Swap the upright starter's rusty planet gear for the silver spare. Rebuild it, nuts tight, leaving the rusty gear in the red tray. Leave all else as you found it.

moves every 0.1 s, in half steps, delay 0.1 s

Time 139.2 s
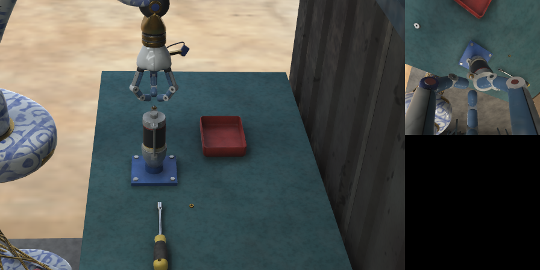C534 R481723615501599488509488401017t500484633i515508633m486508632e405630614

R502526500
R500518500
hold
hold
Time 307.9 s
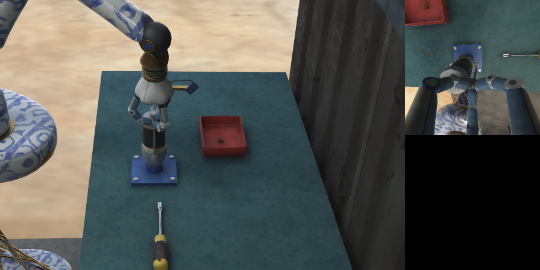C534 R483728595499599512463510408012t500486632i512507632m488507633e412633609

R500498500501382485500
R500498498499382486500
R500500500500384488500
R500500500502384487500
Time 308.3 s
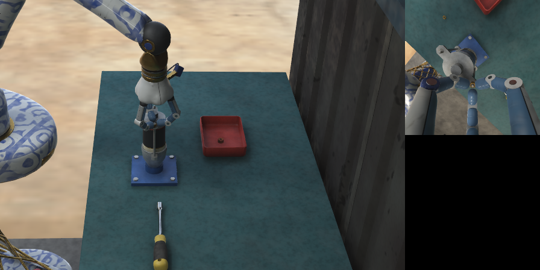C534 R483728595499599511549510414012t500486632i512507632m488507633e410633605

R500500500502382487500
R500500500501382485500
R500500500501382485500
R500498500502384487500
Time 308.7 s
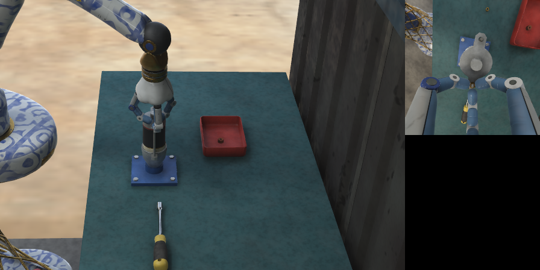C534 R483728595499599511596504474012t500486632i512507632m488507633e410633601

R500498500500382488500
R500500500499382486500
R500500500501382485500
R500500500502382487500
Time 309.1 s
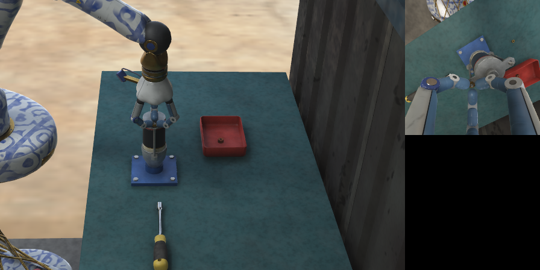C534 R483728595499599511581494558012t500486632i512507632m488507633e409633597

R500502500502382487500
R500504500501382485500
R500504498499382486500
R500500500500390488500
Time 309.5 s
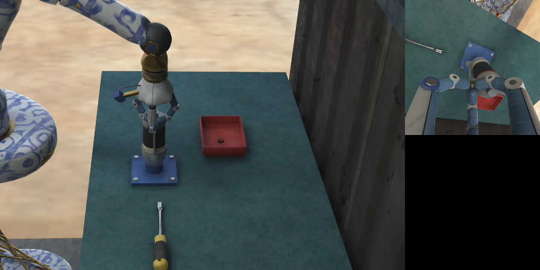C534 R483728595499599512494488599012t500486632i512507632m488507633e409634593

R500500500500430492500
hold
hold
hold
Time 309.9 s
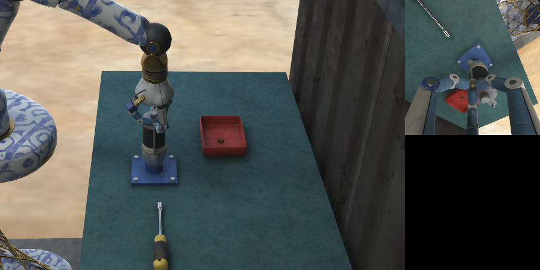C534 R483729595499599511454489588012t500486632i512507632m488507633e408635590

Rt500505500i496497500m505497499
hold
R500498500500502500500t500505500i496497500
Rt500499500i499500500m500499500
R500500500500502500500t500503497i496497496m504498497
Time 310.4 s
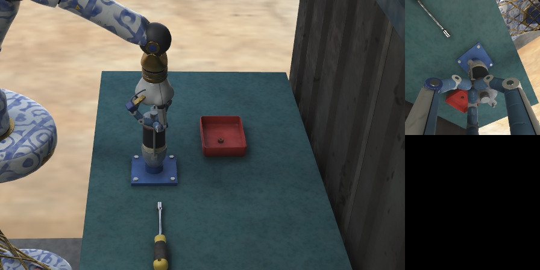C534 R483728595499599511454489588005t500489633i509506633m491505633e408635590

R500500500500510502500i495497496
R500500500499548506500t500504498m505497497
R500500502500590510500i494497496m505496496
R500500502500612512500t500504498m506496496
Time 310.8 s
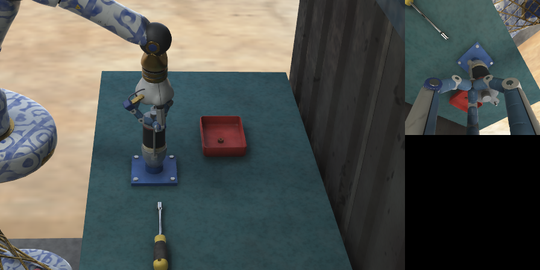C534 R483728595499599511469489595005t500490632i509505632m492505632e408634591

R500502500501616514500t500505497i493496495m507496495
R500502500499618515500i492496494m507495494
R500500502499618515500
R498500502499618515500t500507496i491495493m509494493
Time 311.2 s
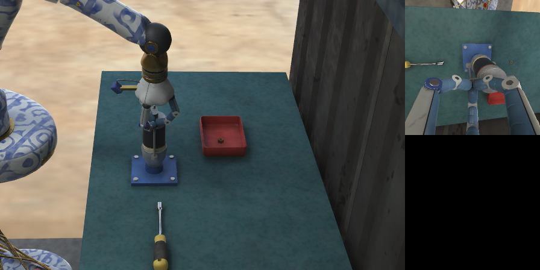C534 R483728595499599512553491585005t500489632i509505633m492505632e409634595

R498502502501618514500
R498502502499618515500t500508495i490495492m510494492
R498502502499618515500
R498502502499620515500
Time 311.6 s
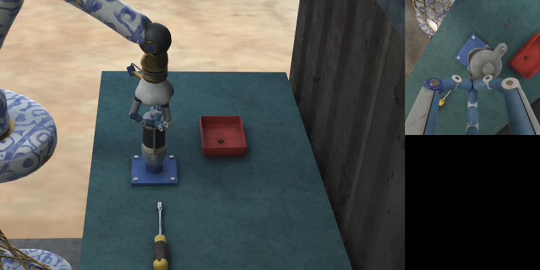C534 R483728595499599512599500512004t500490633i509505633m491505632e410633599

R498502502501620514500
R500502502501618514500
R500502502499616515500
R498502502499616515500
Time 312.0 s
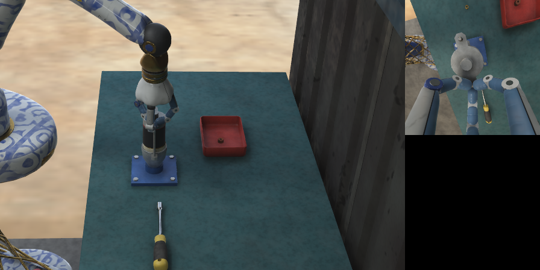C534 R483728595499599512571509430004t500490633i509505632m491505632e411633603

R498502502499618515500
R498502502499618515500
R501502504499618515500
R501502504499618515500
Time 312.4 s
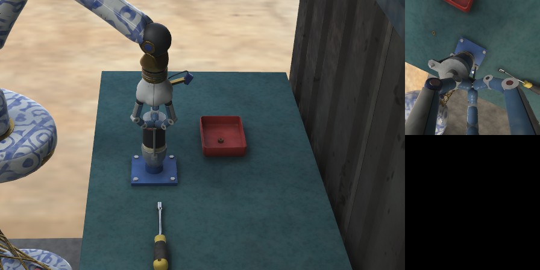C534 R483728595499599512490512401004t500490633i509505632m491505632e412633607

R500502502501618514500
R498502502501618514500t500508494m511492491
R498502502499618515500
R501502504499618515500
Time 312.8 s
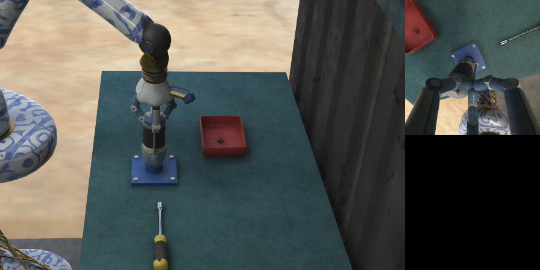C534 R483728595499599512416506446004t500490633i509505632m491506633e413634611

R501502504499610515500
R500502502500568510500
R500502502501524504500
hold
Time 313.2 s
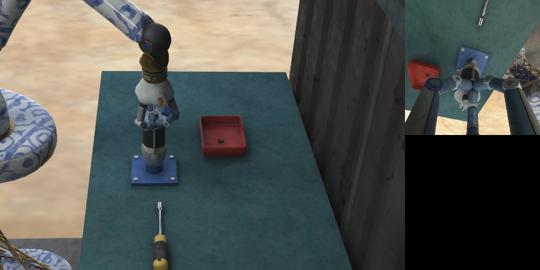C534 R483728595499599512402497517004t500490632i509505632m491506633e414634615

hold
Rt500506496i492496495m508494493
R499502504500488500500t500502499i497498499m503498498
R499500504499448494500t500499500i501500500m499500500
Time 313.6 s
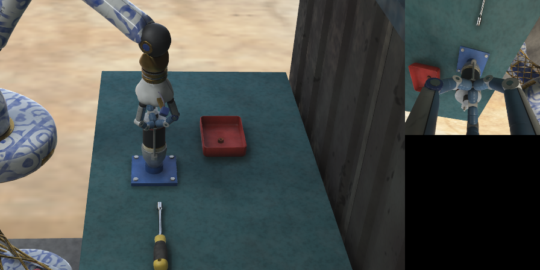C534 R483728595499599512402497518004t500490632i509505632m491506633e414634615

R498498502500406488500t500498500i501501500m499501500
R500498502501384485500t500498500i502501500m497502500
R500498500501380485500t500497499i502501499m497502500
R500498500501380485500t500498500i502501499
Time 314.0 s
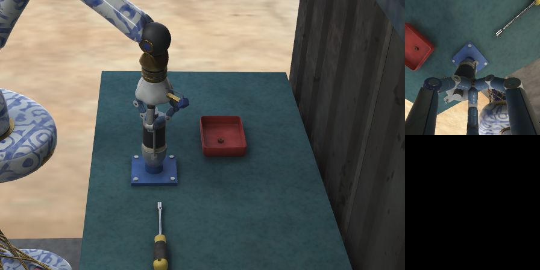C534 R483728596499599512413505451009t500488633i511507633m490507633e413634612

R500500500501382485500t500498500m498501500
R500500498501382485500
R500500498501382485500m499500500
R500498500499382486500
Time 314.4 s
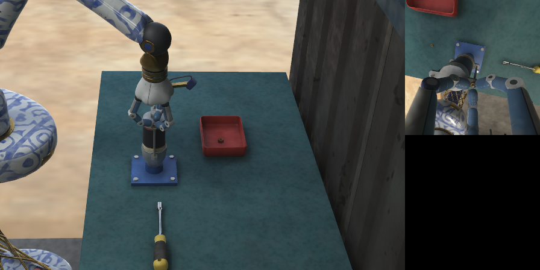C534 R483728595499599512484512402013t500486632i513508632m488508633e412633608

R500500500499382486500
R500502500501382485500
R500504500501382485500
R500502500501382485500
